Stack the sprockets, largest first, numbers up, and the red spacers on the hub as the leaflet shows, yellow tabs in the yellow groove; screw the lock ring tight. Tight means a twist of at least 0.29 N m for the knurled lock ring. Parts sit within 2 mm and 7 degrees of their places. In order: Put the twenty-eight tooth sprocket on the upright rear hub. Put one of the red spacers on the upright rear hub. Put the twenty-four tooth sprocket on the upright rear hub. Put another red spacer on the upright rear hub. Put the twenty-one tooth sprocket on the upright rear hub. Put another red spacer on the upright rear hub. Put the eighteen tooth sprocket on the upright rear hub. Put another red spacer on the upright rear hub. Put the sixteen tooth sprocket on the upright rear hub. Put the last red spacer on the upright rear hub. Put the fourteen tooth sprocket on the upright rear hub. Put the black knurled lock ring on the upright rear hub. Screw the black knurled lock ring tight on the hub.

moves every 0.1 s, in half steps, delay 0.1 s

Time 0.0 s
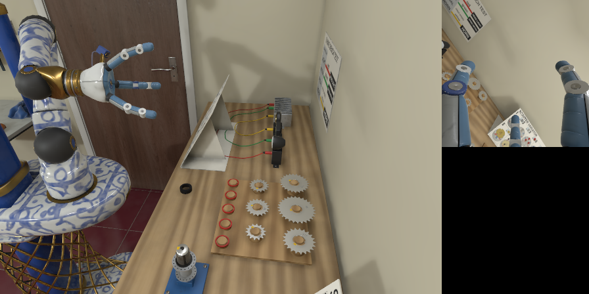C534 R457560408599507511513458410142t500418647i571541647m429541647e362542474

hold
R500494500
R500480500e500482500
R500464500e500464500
R500454500e500456500
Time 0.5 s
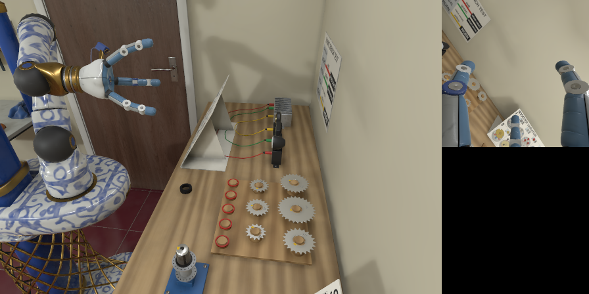C534 R457554407599507511513458410142t500418647i571541647m429541647e362539474

R500452500e500458500
R500456500e500458500
R500468500e501458497
Re501474497
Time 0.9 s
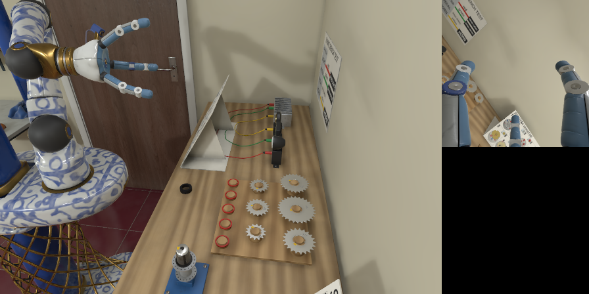C534 R457546408599507511513458410142t500418647i571541647m429541647e362530474

hold
hold
hold
hold
hold
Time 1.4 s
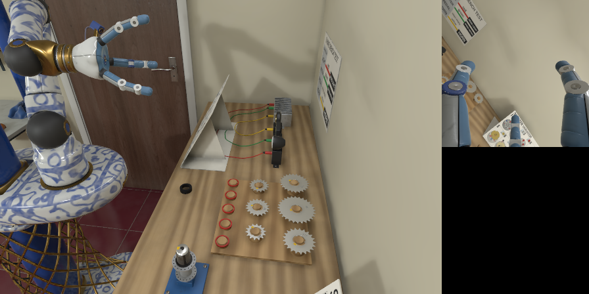C534 R457546408599507511513458410142t500418647i571541647m429541647e362529474

B505502500
B513507500
B522512500
B529516500
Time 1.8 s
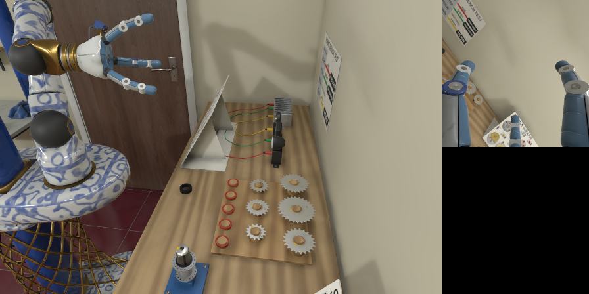C534 R464546411599507511513458410142t500418647i571541647m429541647e367529477

R502500499 B536519500
B541522500
B544523501
B545524501
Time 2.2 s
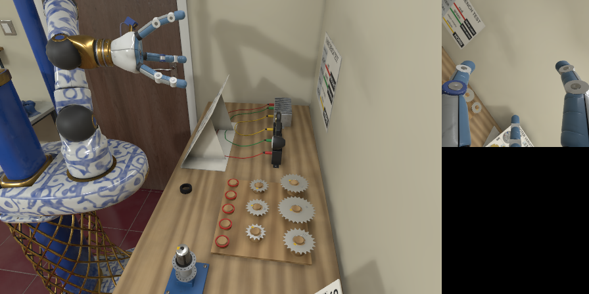C534 R482546421599507511513458410142t500418647i571541647m429541647e384529486

B544524500
B542522500
B538519500
B530516500
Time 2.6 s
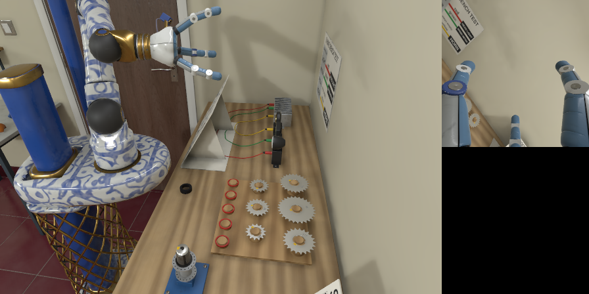C534 R499547430599508511513458410142t500418647i571541647m429541647e402529495

B522512500
B514507500
hold
hold
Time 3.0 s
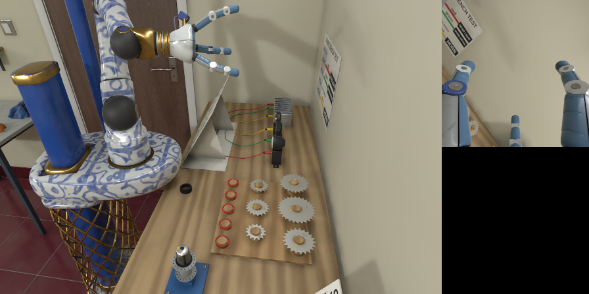C534 R504547432599507511513458410142t500418647i571541647m429541647e408529498

hold
hold
hold
hold
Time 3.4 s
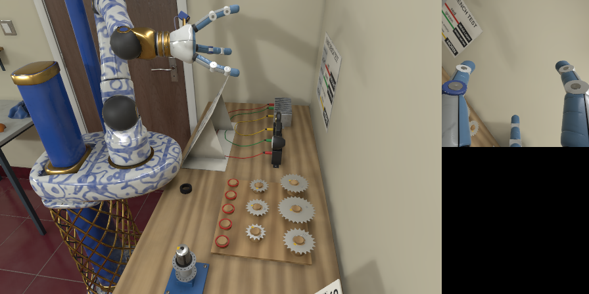C534 R504546432599507511513458410142t500418647i571541647m429541647e408529498

hold
hold
hold
R502502499499498503500
R506504500496494506500
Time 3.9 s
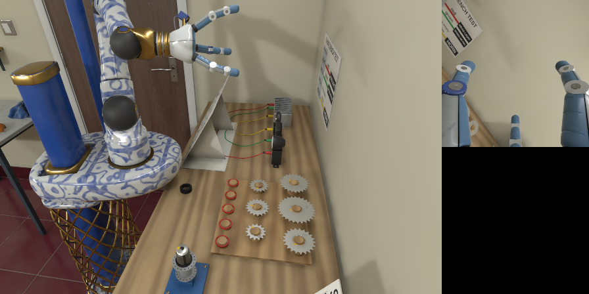C534 R504547432599509512515457411142t500418647i571541647m429541647e408528498

R514508497492490509500e495484466
R520514495489484512500e491478448
R523522492484480516500e496474434
R528530490481476519500e502472421
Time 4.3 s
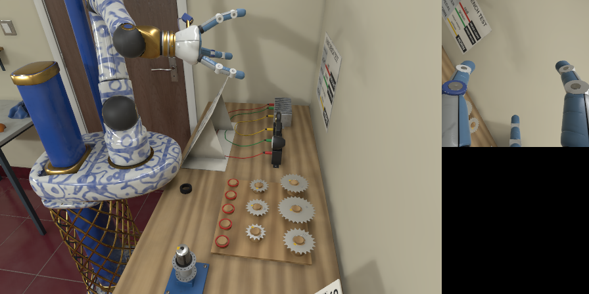C534 R508551432595520523530451418142t500418647i571541647m429541647e407524488

R533540486476470521500e512472407
R540554480470466525500e523476395
R547566476467462526500e538482388
R550582474462458526500e553492384
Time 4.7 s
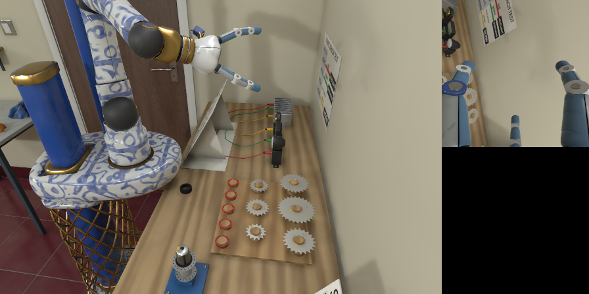C534 R517564428581544540559443443142t500418647i571541647m429541647e412519466

R555598470458454525500
R560612471456452526500
R564626470453450524500e598530405
R566636471451446523500e612542421
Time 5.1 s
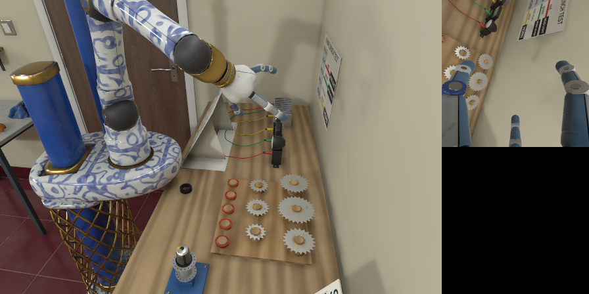C534 R527587422557568547581443483142t500418647i571541647m429541647e430522442

R566644475451444523500e620554438
R564646478450444521500e618562455
R562644483451444519500e616570475
R559638488453446516500
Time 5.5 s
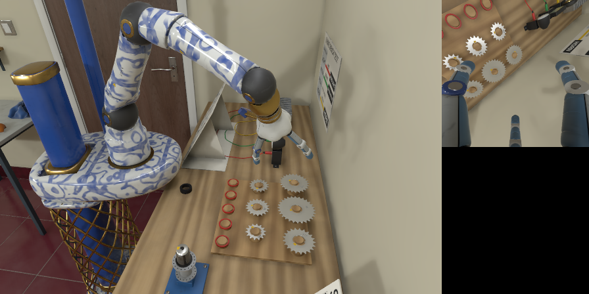C534 R542623417522591534582464544142t500418647i571541647m429541647e457536431

R554630492454448514500
R549616496458450512500
R542600500463454510500
R535582503469462509500
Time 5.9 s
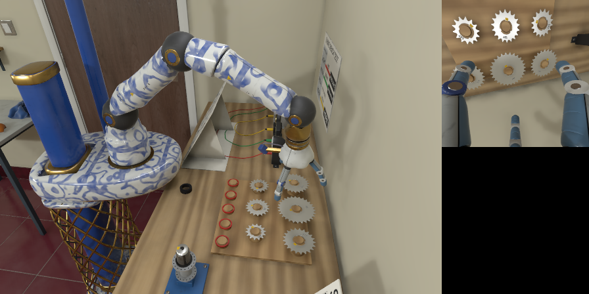C534 R552648415504599512561488579142t500418647i571541647m429541647e476553433

R529564505475470507500
R521546506480476505500
R514530504488484502500
R506512500494494500500
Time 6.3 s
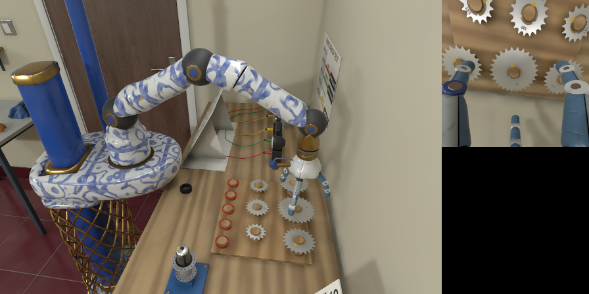C534 R555657416500600501548499588142t500418647i571541647m429541647e484562437

R500502500
hold
hold
hold
R497508499500498500500t500506500i495497500m505497500
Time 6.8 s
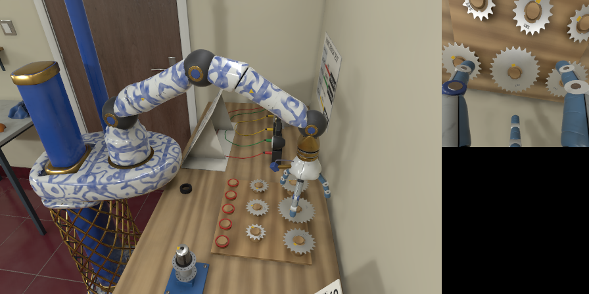C534 R555657416500600500548500588142t500418647i571541647m429541647e484561437

R496520499500496500500t500511500i490494500m509495500
R494532500500496500500t500506502i492496503m508496503
R491536499500496500500t500499500i501500500m500500499
R493530498500496500500t500500499i498499499m502499499
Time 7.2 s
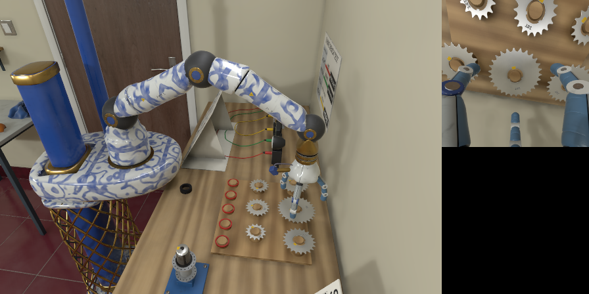C534 R554662416500600500545500589130t500426648i563536648m437537648e485563436

R496518499i500500498m500500498
R498508501500498500500t500504499i498499499m502499499
Rt500507501i493496501m508495501
Rt500516502i480488502m521488502
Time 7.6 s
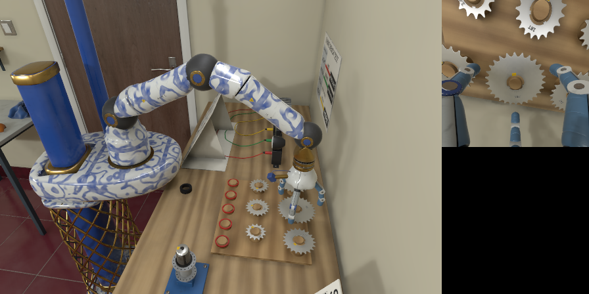C534 R554666415500600500544500590127t500428647i562536647m439536647e485564436

Rt500501500i498499500m502499500
Rt500495499i507504499m492504499
R500506500
R500514500
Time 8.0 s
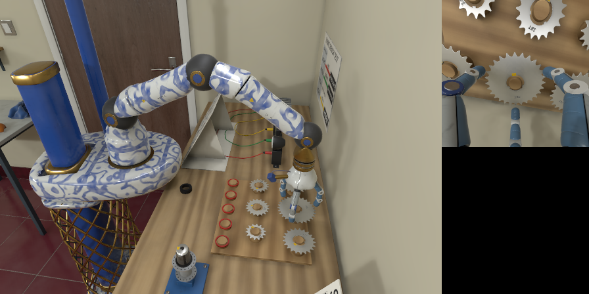C534 R554666415500600500544500590119t500431647i558533648m442533647e485564436

R500518500i502501499
R500516500
R500512500
R500508500
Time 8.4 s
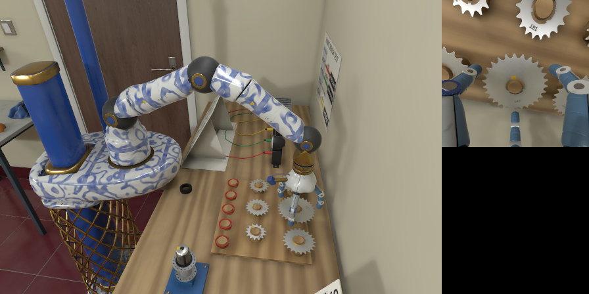C534 R554669415500600500544500590125t500430647i561535647m439535647e486566436

R500504500
hold
hold
R498502501
hold
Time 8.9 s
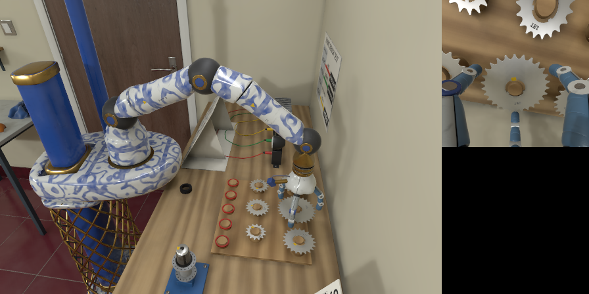C534 R553671416500600500544500590125t500430647i561535647m439535647e486567436

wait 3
Rt500506500i495497500m504498500
Ri491495500m509495500
Ri496498500
Ri496498500m504498500
